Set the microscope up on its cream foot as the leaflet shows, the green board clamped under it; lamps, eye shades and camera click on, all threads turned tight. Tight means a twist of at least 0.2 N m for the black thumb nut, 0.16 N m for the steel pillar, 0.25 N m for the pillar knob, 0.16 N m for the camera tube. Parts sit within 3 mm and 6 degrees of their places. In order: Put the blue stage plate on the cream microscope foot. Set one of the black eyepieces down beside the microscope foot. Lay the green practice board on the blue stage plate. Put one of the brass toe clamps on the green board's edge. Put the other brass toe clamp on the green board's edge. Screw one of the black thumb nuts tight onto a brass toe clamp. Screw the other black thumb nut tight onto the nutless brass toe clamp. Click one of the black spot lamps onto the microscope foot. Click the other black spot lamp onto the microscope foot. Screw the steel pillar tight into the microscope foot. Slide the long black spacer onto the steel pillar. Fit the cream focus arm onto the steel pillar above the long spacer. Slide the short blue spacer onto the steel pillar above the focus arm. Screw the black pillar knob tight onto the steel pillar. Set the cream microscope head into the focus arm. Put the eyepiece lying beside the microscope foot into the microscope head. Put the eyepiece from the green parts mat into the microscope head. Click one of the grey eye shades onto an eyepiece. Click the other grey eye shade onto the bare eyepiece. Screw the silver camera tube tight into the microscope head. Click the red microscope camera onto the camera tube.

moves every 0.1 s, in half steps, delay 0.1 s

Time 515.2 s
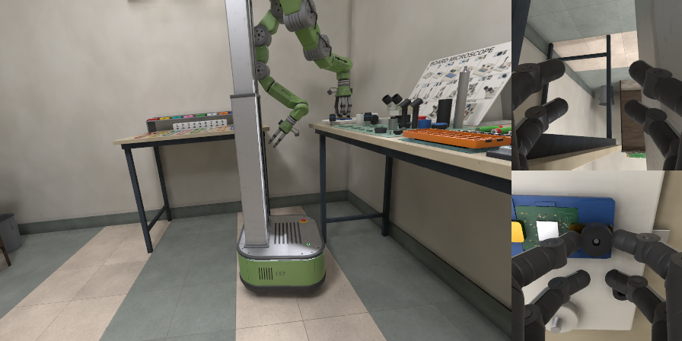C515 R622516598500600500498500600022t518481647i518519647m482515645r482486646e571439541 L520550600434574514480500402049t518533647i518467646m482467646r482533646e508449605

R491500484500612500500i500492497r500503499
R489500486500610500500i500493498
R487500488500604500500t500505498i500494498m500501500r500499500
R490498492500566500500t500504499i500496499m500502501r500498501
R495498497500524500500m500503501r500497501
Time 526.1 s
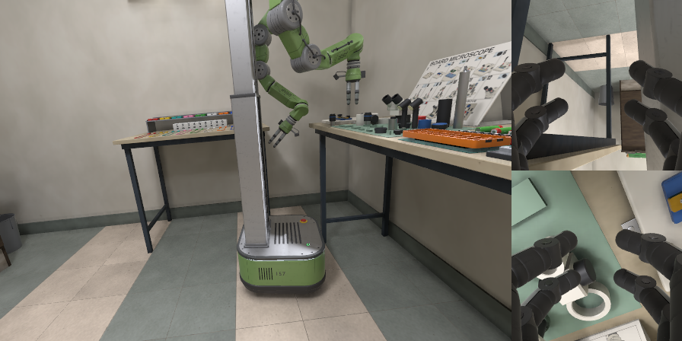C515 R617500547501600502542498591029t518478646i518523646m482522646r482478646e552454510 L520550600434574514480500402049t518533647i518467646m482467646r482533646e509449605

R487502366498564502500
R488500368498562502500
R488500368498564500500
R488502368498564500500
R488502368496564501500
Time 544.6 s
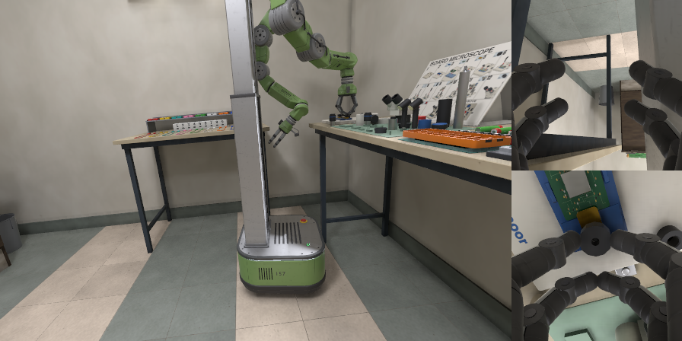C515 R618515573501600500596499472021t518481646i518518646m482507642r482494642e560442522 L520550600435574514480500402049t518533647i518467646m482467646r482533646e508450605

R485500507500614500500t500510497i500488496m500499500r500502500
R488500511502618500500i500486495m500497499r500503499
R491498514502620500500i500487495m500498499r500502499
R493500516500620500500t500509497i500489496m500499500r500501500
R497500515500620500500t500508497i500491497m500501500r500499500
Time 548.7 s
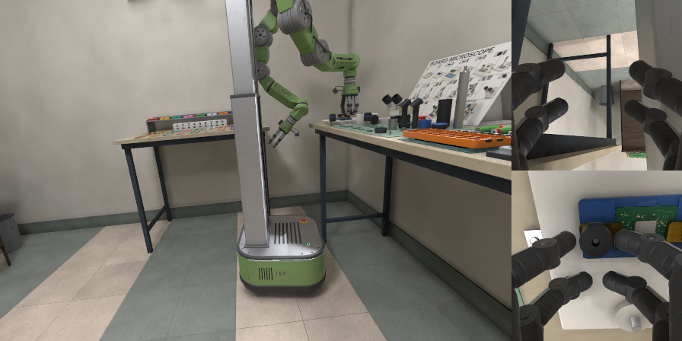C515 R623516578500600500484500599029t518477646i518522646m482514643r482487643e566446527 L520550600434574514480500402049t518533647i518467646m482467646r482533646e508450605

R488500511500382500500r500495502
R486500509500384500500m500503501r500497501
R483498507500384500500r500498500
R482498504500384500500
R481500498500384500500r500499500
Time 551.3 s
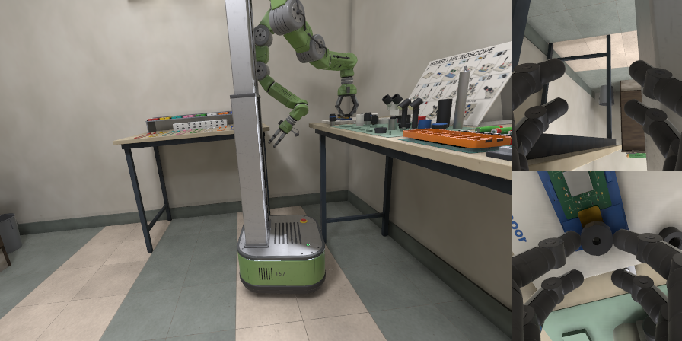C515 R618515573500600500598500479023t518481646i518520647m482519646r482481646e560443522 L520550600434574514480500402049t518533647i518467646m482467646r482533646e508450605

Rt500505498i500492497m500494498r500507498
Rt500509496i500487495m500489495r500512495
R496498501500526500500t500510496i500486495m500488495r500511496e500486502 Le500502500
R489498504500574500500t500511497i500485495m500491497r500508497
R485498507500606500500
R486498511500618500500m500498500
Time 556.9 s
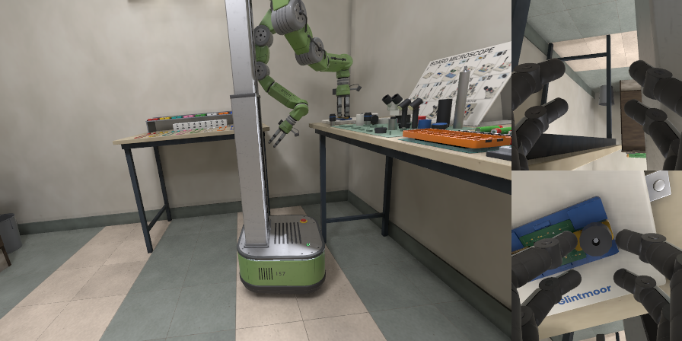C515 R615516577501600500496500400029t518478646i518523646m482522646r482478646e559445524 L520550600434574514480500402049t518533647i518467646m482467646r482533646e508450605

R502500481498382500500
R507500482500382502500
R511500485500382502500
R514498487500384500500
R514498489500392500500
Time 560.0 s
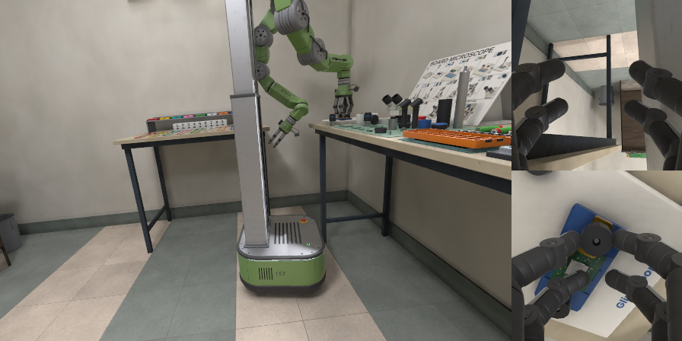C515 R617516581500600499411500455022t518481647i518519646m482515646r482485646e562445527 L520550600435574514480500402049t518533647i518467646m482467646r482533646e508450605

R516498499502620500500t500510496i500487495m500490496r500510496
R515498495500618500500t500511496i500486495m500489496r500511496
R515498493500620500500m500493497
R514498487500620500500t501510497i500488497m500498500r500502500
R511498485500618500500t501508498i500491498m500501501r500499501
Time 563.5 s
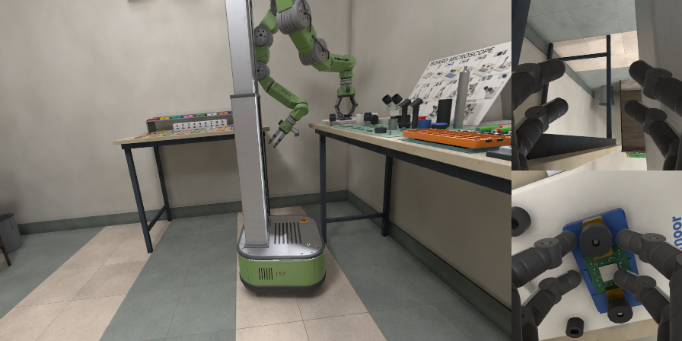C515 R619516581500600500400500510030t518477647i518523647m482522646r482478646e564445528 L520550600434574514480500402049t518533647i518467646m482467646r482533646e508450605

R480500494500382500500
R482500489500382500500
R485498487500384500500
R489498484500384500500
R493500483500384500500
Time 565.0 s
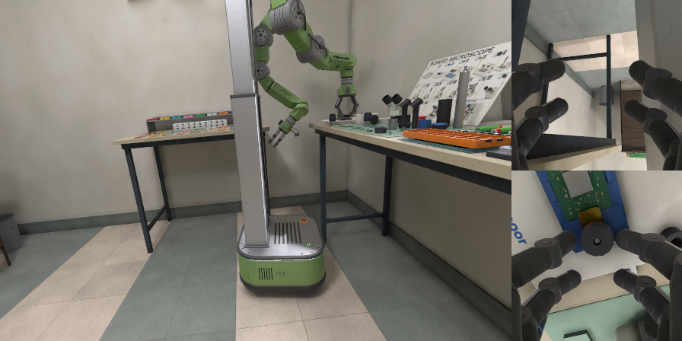C515 R618516573500600500598500480030t518477647i518523647m482522646r482478646e560443522 L520550600434574514480500402049t518533647i518467646m482467646r482533646e508450605

hold
Rt500504499i500497500m500498500r500502500
Rt500506499i500495500m500496500r500504500
Ri500495500
Rt500505500i500495500m500496500r500504500
Rt500499500i500500499m500496500r500504500
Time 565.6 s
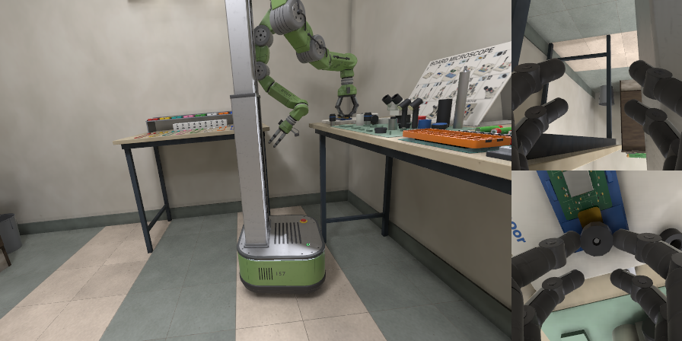C515 R618516573500600500598500480023t518481647i518520647m482519646r482481646e560443522 L520550600435574514480500402049t518533647i518467646m482467646r482533646e508450605

Rm500496501r500504501
Ri500500499m500496500r500504500
Rm500495500r500505500
Ri500501500m500495500r500505500
Rm500495500r500505500
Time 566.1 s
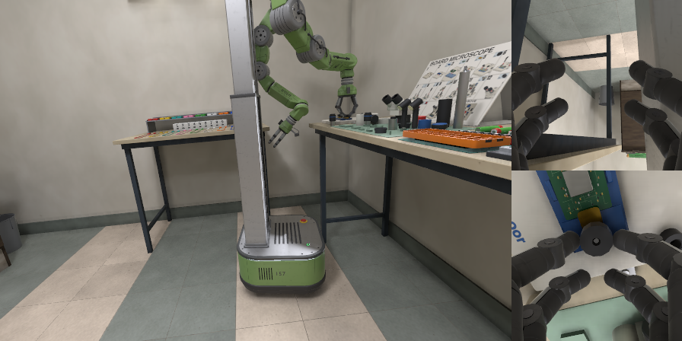C515 R618516573500600500598500479025t518480647i518520646m482513646r482487647e560443522 L520550600434574514480500402049t518533647i518467646m482467646r482533646e508450605

Rm500495500r500505500
Rm500495500r500505500
Rm500495500r500505500
Rt500507498i500491498m500492496r500509496
Rt500519492i500474489m500476485r500524485
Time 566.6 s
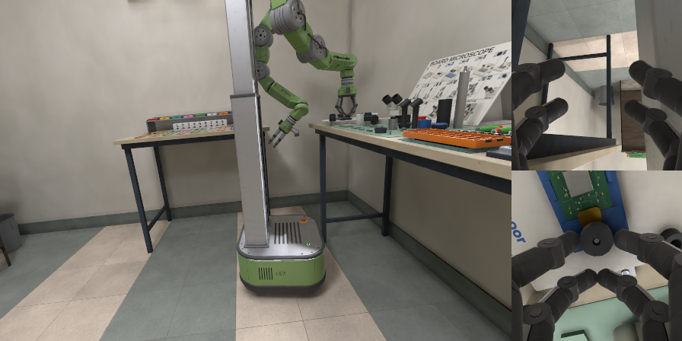C515 R618516573500600500598500479025t518480647i518521646m482507647r482493647e560443522 L520550600434574514480500402049t518533647i518467646m482467646r482533646e508450605

Rt500500501i500501501m500497500r500502500
Rt500510496i500485494m500483492r500516492
Rt501521490i500470485m500469480r500531480
R498498498500508500500t501530483i500459475m500460468r500541468
R492498502500548500500i500460476r500540469
R487498505500592500500r500540469
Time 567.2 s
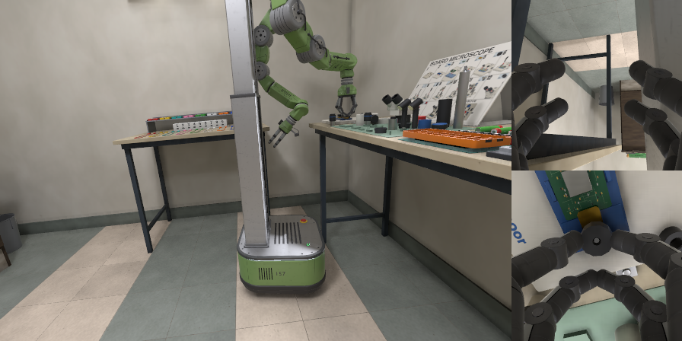C515 R618516573500600500596500473018t519483646i518518645m482504646r482495646e560444522 L520550600434574514480500402049t518533647i518467646m482467646r482533646e508450605

R486498509502612500500m500461470
R488498513502616498500t499528485
R491498514500616500500
R495498515500616500500
R499498515500616500500
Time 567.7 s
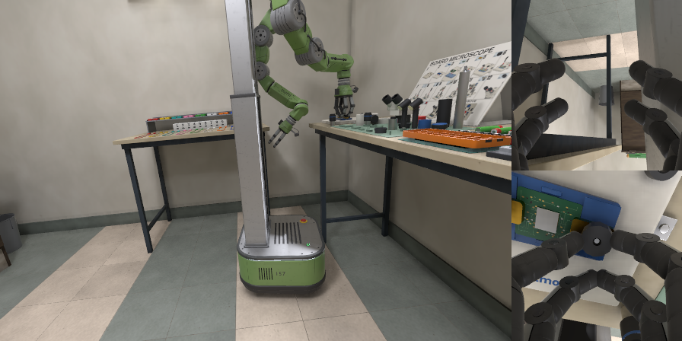C515 R615516576500600500527500404018t518483645i518518645m482504646r482495646e559446523 L520550600435574514480500402049t518533647i518467646m482467646r482533646e508450605

R501498514502616498500
R505498513502616498500
R507498513500616500500
R510498510500616500500
R514498507500616500500
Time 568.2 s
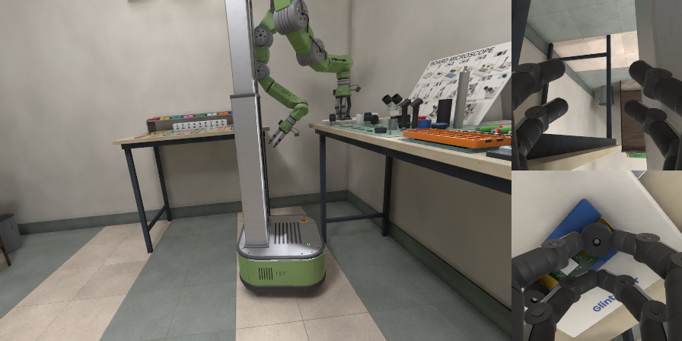C515 R616516581500600500421500439018t518483645i518518645m482504646r482495646e562446527 L520550600435574514480500402049t518533647i518467646m482467646r482533646e508450605

R515498503502618500500
R515498501500618498500
R516498497500616498500
R515498493500616500500
R514498489502616500500
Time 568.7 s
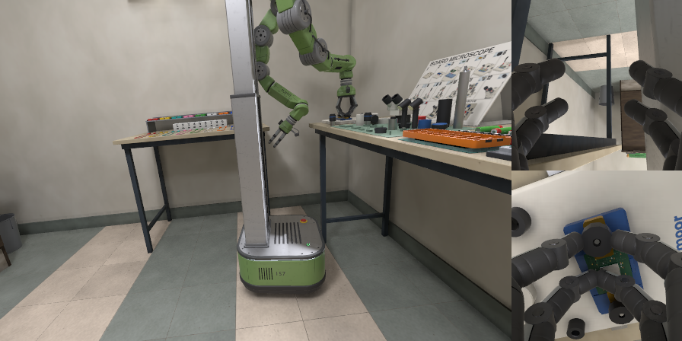C515 R621516581500600500405500531018t517483645i518518645m482504646r482495646e565445528 L520550600434574514480500402049t518533647i518467646m482467646r482533646e508450605

R512498487500616500500
R509498484500616500500
R505498483500608498500
R502498489500568498500
R499498494500526500500
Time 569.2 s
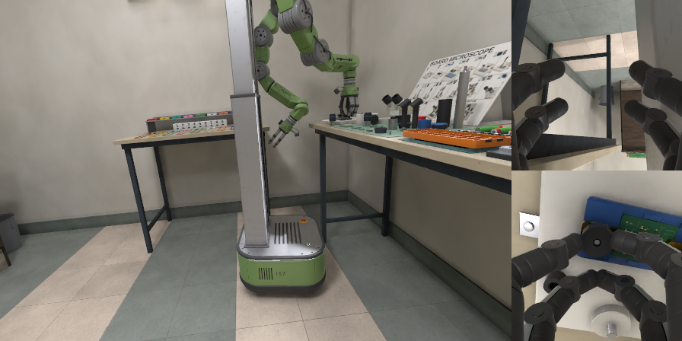C515 R623516578500600500475500597019t517483645i518518645m482504646r482495646e566446527 L520550600434574514480500402049t518533647i518467646m482467646r482533646e508450605

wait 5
R500496498
hold
Rt502528485i499460476
Ri499460476
Ri498460476
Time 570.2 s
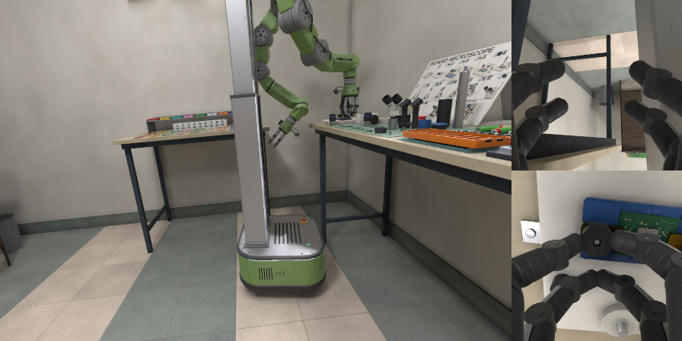C515 R623516578500600500479500598019t517483645i518518645m482504646r482495646e566446527 L520550600434574514480500402049t518533647i518467646m482467646r482533646e508450605

R499496494500516500500i498460476
R498496490500542500500i498460476
R498496490500546500500i498460476
R499496494500528500500i498460476
Rt502528485i498460476
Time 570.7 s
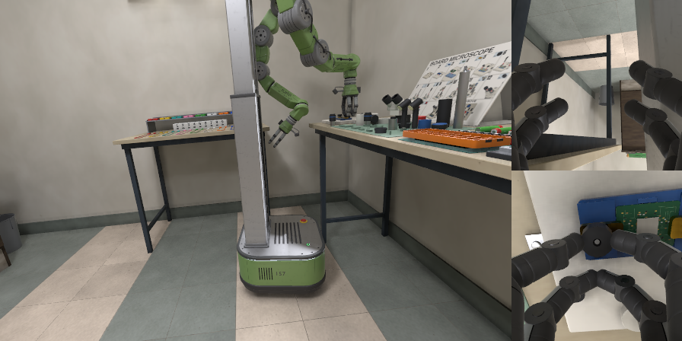C515 R624516577500600500504500600019t517483645i518518645m482504646r482495646e565447526 L520550600434574514480500402049t518533647i518467646m482467646r482533646e508450605

Ri498460476
Ri498460476
Rt501515494i499478491m500478488r500523488
Rt499500500i500499500m500499500r500501500
Rt500499500i500501500m500501500r500499500
R497498496t500499500i500501500m500501500r500499500
Rt501499499i500501499m500501499r500499499
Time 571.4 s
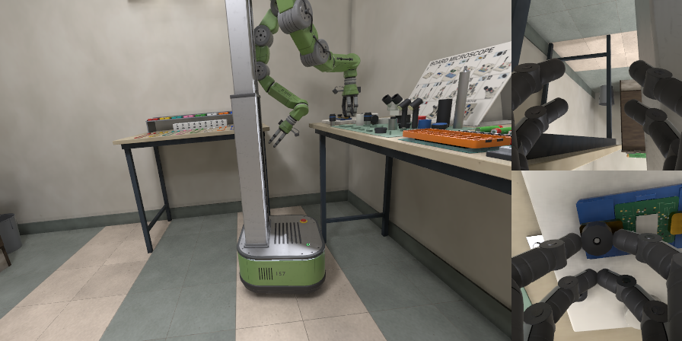C515 R624516577500600500505500600024t517481646i518521646m482507647r482493647e565447526 L520550600434574514480500402049t518533647i518467646m482467646r482533646e508450605

Rt500498499i500501499m500502499r500498499
Rt501490500i500508500m500512500r500488500
Rt501487501i500514500m500521500r500479500
Rt501491501i500511500
Rt501497500i500505500m500512500
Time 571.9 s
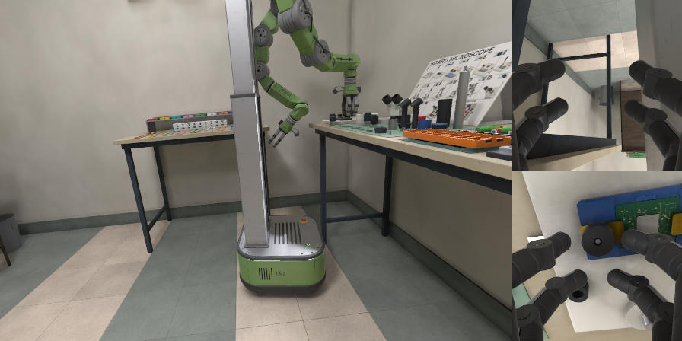C515 R624516577500600500505500600044t518471646i518530646m482520646r482479647e565447526 L520550600434574514480500402049t518533647i518467646m482467646r482533646e508450605

Rt500502500i500498500
Ri500496500
R499482494
R500452488500502500500m500501500
R499426465500506500500
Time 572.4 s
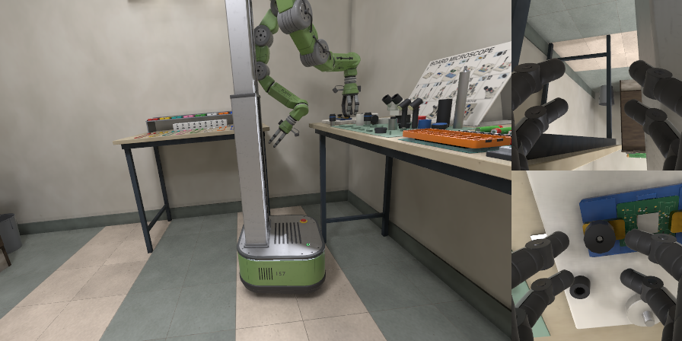C515 R624513576500600500505500600043t518471646i518530646m482528646r482471646e565447526 L520550600434574514480500402049t518533647i518467646m482467646r482533646e508450605

R501412433500512500500
R501416402500516500500
R502432381498516502500
R504458371498518502500
R505480364498518502500
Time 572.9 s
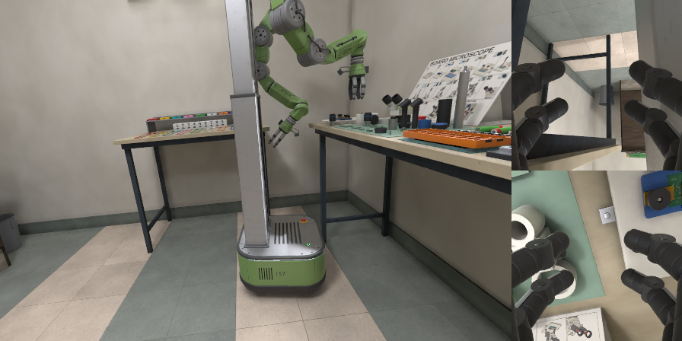C515 R624493553501600501517499599042t518471646i518529646m482529646r482471646e560448516 L520550600434574514480500402049t518533647i518467646m482467646r482533646e508450605

R504494360498518502500
R504500358498516500500
R504500358496516501500
R502500359496518501500
R504500358498518500500
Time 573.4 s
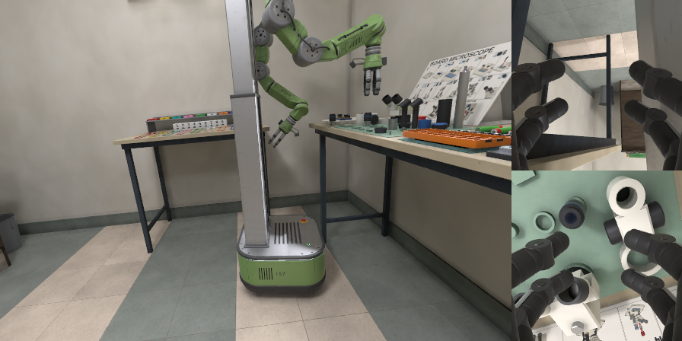C515 R625492513501600501534499594042t518471646i518529646m482529646r482471646e552450501 L520550600434574514480500402049t518533647i518467646m482467646r482533646e508450605

R504502358498516500500
R504502358498516500500
R504500358496518501500
R504500358496518501500
R504500358498516500500
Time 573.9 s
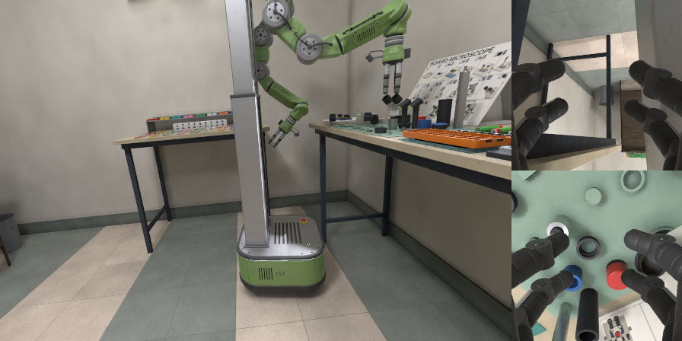C515 R627492479500600501547499588042t518471646i518529646m482529646r482471646e553449495 L520550600435574514480500402049t518533647i518467646m482467646r482533646e508450605

R504500360498516500500
R505498362498516500500
R503498375498516500500
R500498400498512500500
R499500437498508498500
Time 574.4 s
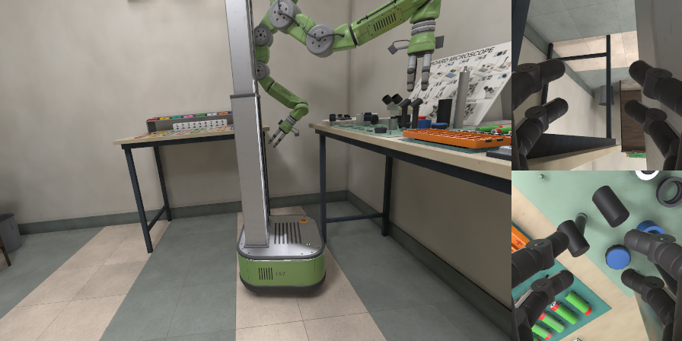C515 R628492444500600501559499581042t518471646i518529646m482529646r482471646e562446482 L520550600434574514480500402049t518533647i518467646m482467646r482533646e508450605

R499498474
R497498495
R498498500498500500500
hold
hold
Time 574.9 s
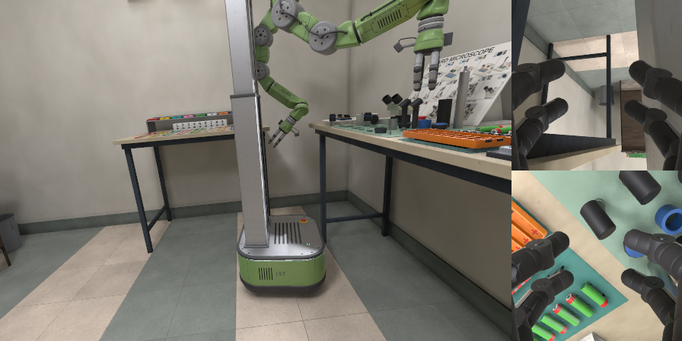C515 R628492439500600500561500579042t518471646i518529646m482529646r482471646e564445478 L520550600435574514480500402049t518533647i518467646m482467646r482533646e508450605

R502520502
R505540503
R503554504
R500560502
R498562502
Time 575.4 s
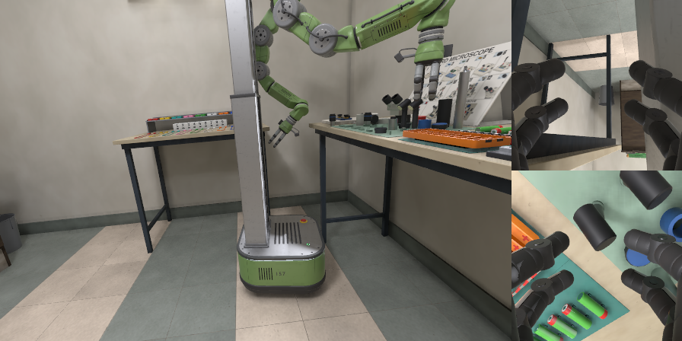C515 R629503439500600501561500579042t518471646i518529646m482529646r482471646e564447479 L520550600435574514480500402049t518533647i518467646m482467646r482533646e508450605

R498558502
R498548502
R498534500
R498516500
hold
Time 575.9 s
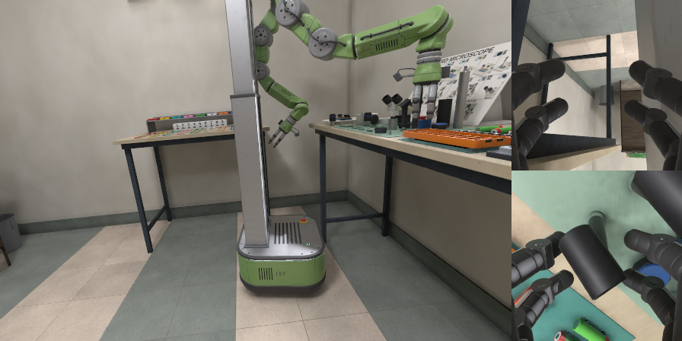C515 R629514439500600500561500579042t518471646i518529646m482529646r482471646e563449479 L520550600434574514480500402049t518533647i518467646m482467646r482533646e508450605

hold
hold
hold
R498498502
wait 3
Rt500504500i500496500m500496500r500504500
hold
Rt500504500m500496500r500504500
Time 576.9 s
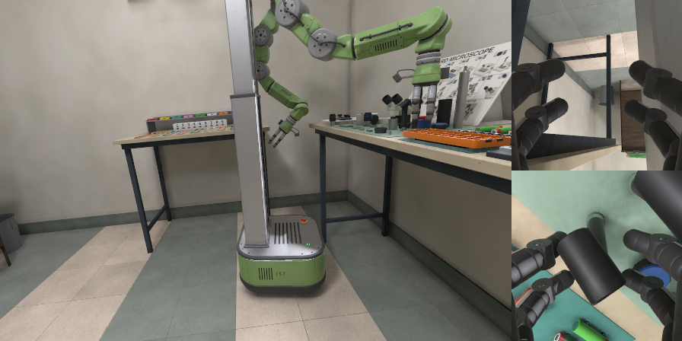C515 R629515439500600500561500579039t518473646i518528646m482527646r482473646e563450479 L520550600434574514480500402049t518533647i518467646m482467646r482533646e508450605

Rt500504500i500496500m500496500r500504500
R498500502t500504500m500496500r500504500
Rt500504500i500496500m500496500r500504500
Rt500504500i500496500m500496500r500504500
Rt500504500m500496500r500504500
Rt500504500i500497500m500496500r500504500
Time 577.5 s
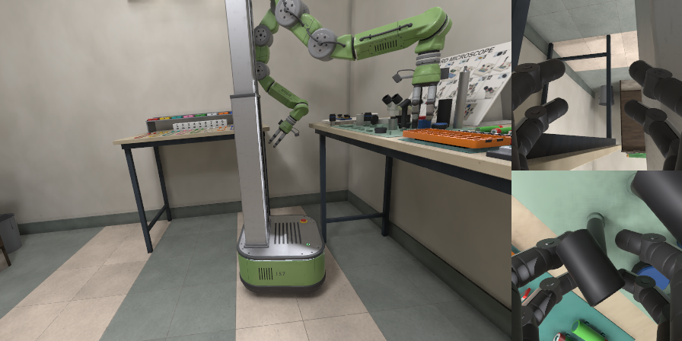C515 R629515439500600500561500579026t518480646i518522646m482521646r482479646e563450479 L520550600434574514480500402049t518533647i518467646m482467646r482533646e508450605

Rt500504500i500497500m500496500r500504500
Rt500504500i500497500m500496500r500504500
Rt500504500i500497500m500496500r500504500
Rt500504500i500497500m500496500r500504500
Rt500504500i500497500m500496500r500504500
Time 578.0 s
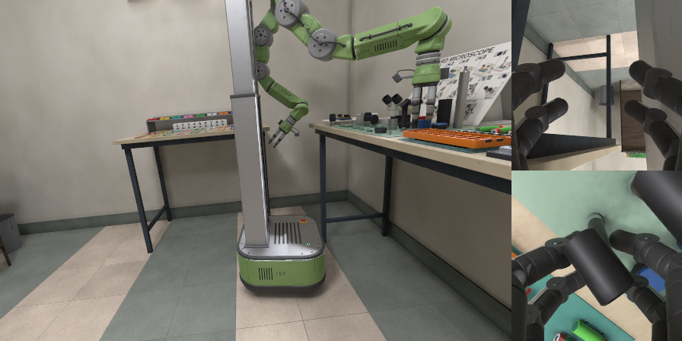C515 R629515439500600500561500579015t518486646i518518646m482515646r482485646e563450479 L520550600434574514480500402049t518533647i518467646m482467646r482533646e508450605

Rt500499500i500501500m500496500r500504500
Ri500501500m500496500r500504500
Rm500496500r500504500
Rm500496500r500504500
Rm500496500r500505500
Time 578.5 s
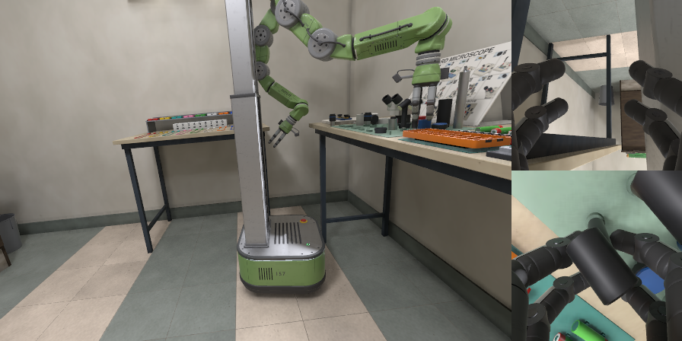C515 R629515439500600500561500579016t518486646i518518646m482510646r482490646e563450479 L520550600434574514480500402049t518533647i518467646m482467646r482533646e508450605

Rm500496500
Rt500505498i500493498m500493497r500507497
Rt500515494i500479492m500480489r500519489
Rt500504501i500496501m500497500r500502500
Rt500505498i500491497m500489495r500512495
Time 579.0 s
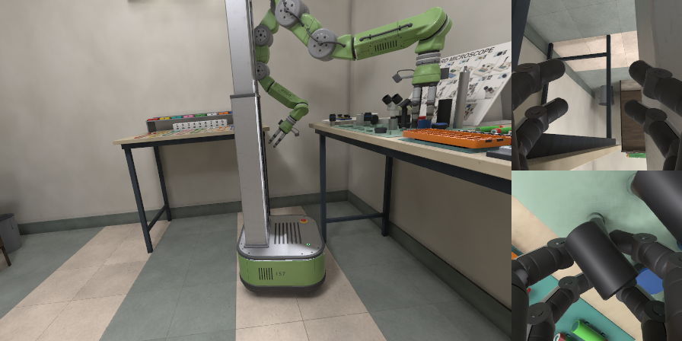C515 R629515439500600500561500579011t518489645i518515646m482506646r482495646e563450479 L520550600434574514480500402049t518533647i518467646m482467646r482533646e508450605

Rt500514493i500478490m500476487r500524487
Rt500522487i500467480m500466477r500534477
R498492500i500468481
R498480500t501522488i500468482r500534477
R500470500m500467477
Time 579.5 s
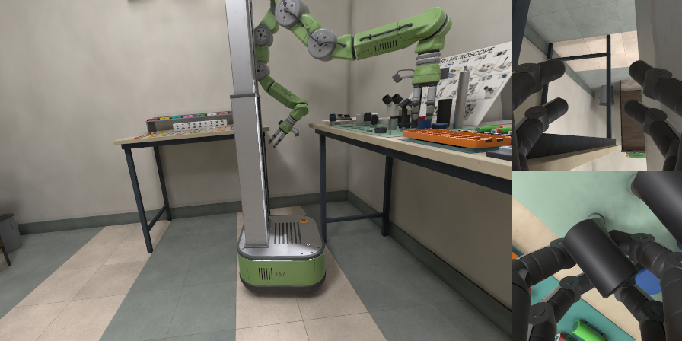C515 R629514439500600500561500579009t518490645i518514645m482505646r482495646e563450479 L520550600434574514480500402049t518533647i518467646m482467646r482533646e508450605

R500468502
R498476502t500522488
hold
R498496500
hold
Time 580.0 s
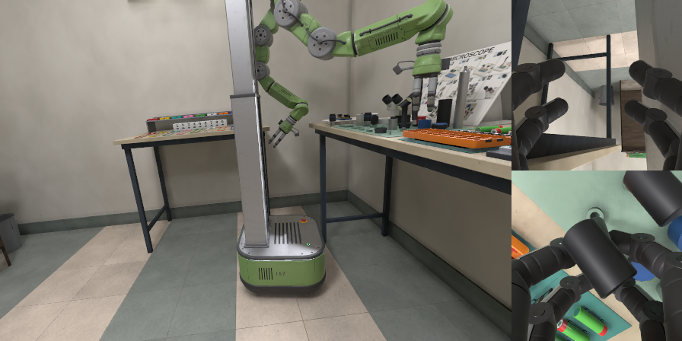C515 R629508439500600500561500579008t519490645i518514645m482505646r482496646e563449480 L520550600434574514480500402049t518533647i518467646m482467646r482533646e508450605

hold
R498468500
R498432502
R499398506502500500500e509466494 Le500502500
R499384516504500501500
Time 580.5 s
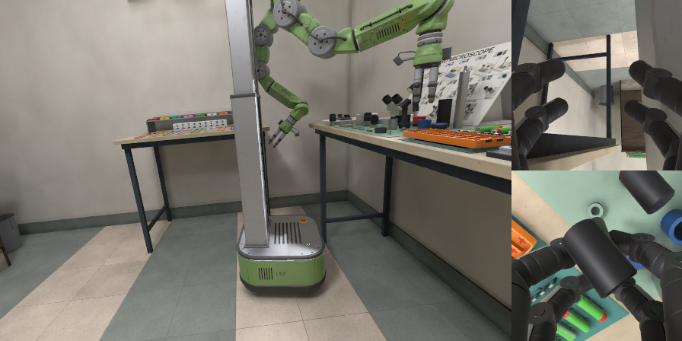C515 R629496440501600501561499579008t518490645i518514645m482505646r482496646e563446479 L520550600434574514480500402049t518533647i518467646m482467646r482533646e508450605

R501400555
R503432595505500503500
R502466622e482482544 Le500502500
R502488632
R501498636504498501500e477494546 Le500502500
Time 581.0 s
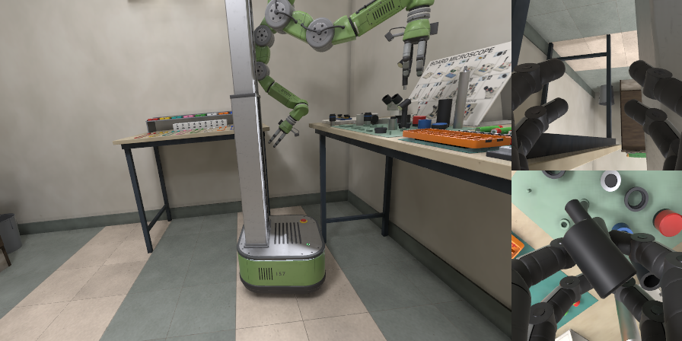C515 R629480460500600503561498579008t518490645i518514645m482505646r482496646e562440485 L520550600434574514480500402049t518533647i518467646m482467646r482533646e508450605

R501500636e480490541 Le498502500
R501500636506500501500e487498535
R503500636e494504532
R503498634504500501500
R503498634504500501500e504500532
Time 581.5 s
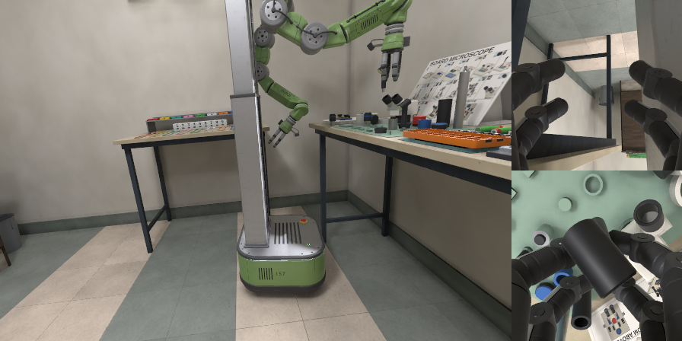C515 R630480500499600505560497580008t518490645i518514645m482505646r482496646e557440498 L520550600435574514480500402049t518533647i518467646m482467646r482533646e507450605

R503498634506500501500e513502532
R501498636e517502535
R501500636506500501500e522504538
R501498636
R503498634506500499500
